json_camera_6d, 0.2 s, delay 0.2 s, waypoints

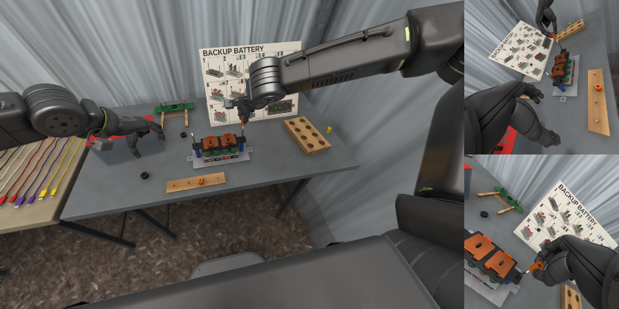R 39 -113 513, 0 59 81, -19 -79 58, 7, tips 13 30 104, 20 51 105, 5 49 105, -9 36 47, -18 35 43. L -235 -26 459, 0 61 79, -56 66 -50, 68, tips 12 1 104, 20 -80 106, 5 -80 105, -9 -34 55, -18 -33 50. Base. Camera 507, 0 -61 -80
{"right": {"position": [0.039, -0.113, 0.513], "rotation": [-0.982, 0.156, -0.110, -0.191, -0.790, 0.583], "gripper": 0.007, "thumb": [0.013, 0.030, 0.104], "index": [0.020, 0.051, 0.105], "middle": [0.005, 0.049, 0.105], "ring": [-0.009, 0.036, 0.047], "little": [-0.018, 0.035, 0.043]}, "left": {"position": [-0.235, -0.026, 0.459], "rotation": [0.828, 0.445, -0.342, -0.561, 0.658, -0.502], "gripper": 0.068, "thumb": [0.012, 0.001, 0.104], "index": [0.020, -0.080, 0.106], "middle": [0.005, -0.080, 0.105], "ring": [-0.009, -0.034, 0.055], "little": [-0.018, -0.033, 0.050]}, "base": [0.000, 0.000, 0.000]}

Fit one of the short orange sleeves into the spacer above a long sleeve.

{"right": {"position": [0.039, -0.098, 0.531], "rotation": [-0.981, 0.163, -0.101, -0.192, -0.812, 0.551], "gripper": 0.000, "thumb": [0.014, 0.045, 0.098], "index": [0.018, 0.042, 0.102], "middle": [0.004, 0.042, 0.101], "ring": [-0.008, 0.035, 0.047], "little": [-0.018, 0.034, 0.043]}, "left": {"position": [-0.235, -0.025, 0.459], "rotation": [0.828, 0.445, -0.341, -0.561, 0.658, -0.502], "gripper": 0.069, "thumb": [0.012, 0.001, 0.104], "index": [0.020, -0.079, 0.106], "middle": [0.005, -0.080, 0.105], "ring": [-0.009, -0.034, 0.055], "little": [-0.018, -0.033, 0.049]}, "base": [0.000, 0.000, 0.000]}
